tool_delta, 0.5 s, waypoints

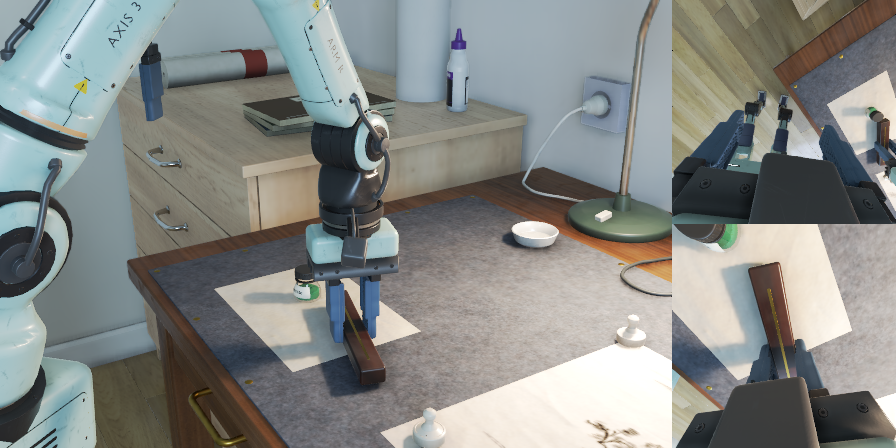R 8 442 789, -1 100 0, 98 1 20, 27. L -295 232 1015, 0 100 0, 96 0 -27, 94. Camera 464, -1 37 93, 100 3 0

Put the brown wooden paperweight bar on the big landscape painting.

R500500460500500500473 L500500500
